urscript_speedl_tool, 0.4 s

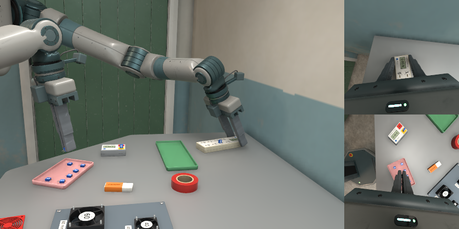R -242 260 668, 15 98 10, 70 -3 -72, 4. L 225 311 908, 45 87 23, 47 -1 -88, 50. Camera 332, 1 25 97, 100 -4 0

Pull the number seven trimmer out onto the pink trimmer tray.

speedl(in_tool([-0.032, -0.010, 0.035, 0.04, -0.28, -0.07]), a=5) # right
rq_move(255) # right
speedl(in_tool([0.000, 0.000, 0.001, 0.00, 0.00, 0.00]), a=5) # left
rq_move(177) # left
